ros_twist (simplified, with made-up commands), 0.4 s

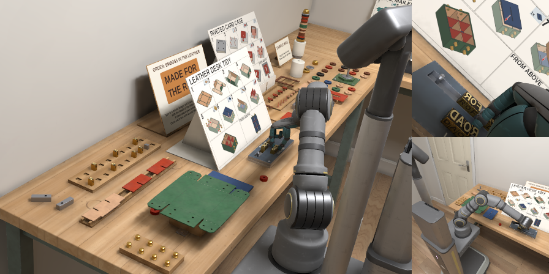R 301 -423 33, 1 5 -100, 100 -4 1, 3, tips 13 28 104, 14 50 105, 6 38 52. Base. Camera -196 1185 887, 38 -80 -46, -87 -48 12

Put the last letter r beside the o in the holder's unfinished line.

twist: {linear: {x: -0.001, y: -0.001, z: 0.002}, angular: {x: 0.00, y: 0.00, z: 0.00}}
gripper: {position: 0.008}
thumb: {thumb_x: -0.003, thumb_y: -0.021, thumb_z: 0.005}
index: {index_x: -0.003, index_y: 0.021, index_z: 0.006}
middle: {middle_x: 0.000, middle_y: 0.000, middle_z: 0.000}
cmd_vel: {linear: {x: 0.000, y: 0.000}, angular: {z: 0.000}}
